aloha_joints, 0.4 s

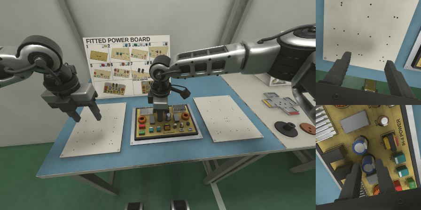R joints 97 17 -106 95 -85 75 -9, 426 -26 57, 0 0 -100, -100 8 0, 25. L joints 86 59 -80 122 -88 97 -115, 369 224 124, 0 0 -100, 5 -100 0, 59. Torso joints 403. Base. Head -2 46. Camera 121 -3 428, 70 -3 -72, -4 -100 0
[1.499, 1.035, -1.393, 2.126, -1.540, 1.688, -2.001, 0.53, 1.692, 0.303, -1.853, 1.658, -1.476, 1.313, -0.166, 0.23, 0.403, 0.000, 0.000, 0.000, -0.042, 0.798]

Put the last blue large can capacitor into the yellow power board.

[1.499, 1.034, -1.393, 2.126, -1.540, 1.689, -2.000, 0.53, 1.737, 0.368, -1.828, 1.711, -1.444, 1.352, -0.183, 0.23, 0.403, 0.000, 0.000, 0.000, -0.042, 0.797]
